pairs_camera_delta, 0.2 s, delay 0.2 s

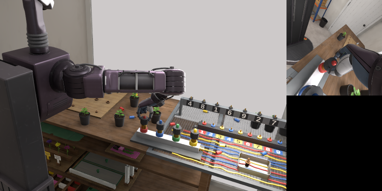R 6 109 1235, -4 89 45, -95 -17 25, 19, tips 11 18 105, 12 61 105, 6 37 53, -8 36 47, -18 35 43. Base. Camera 773, 5 -89 -45

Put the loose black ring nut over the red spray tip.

position x=+0 y=-1 z=+0 rotation rx=-0.7 ry=+18.4 rz=+9.8 grip=-15 thumb thumb_x=+2 thumb_y=+15 thumb_z=-3 index index_x=+2 index_y=-16 index_z=-4 middle middle_x=+0 middle_y=+0 middle_z=+0 ring ring_x=+0 ring_y=+0 ring_z=+0 little little_x=+0 little_y=+0 little_z=+0 | base forward=+0 left=+0 turn_left=+0.0
